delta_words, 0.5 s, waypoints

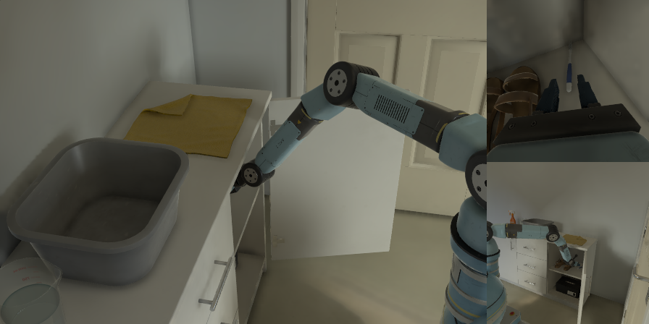R -171 1218 1582, -76 52 40, 46 0 89, 37. Camera 1292, -3 58 81, 100 4 0

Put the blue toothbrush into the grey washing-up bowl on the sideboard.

R left 46 down 32 away 25 close 3
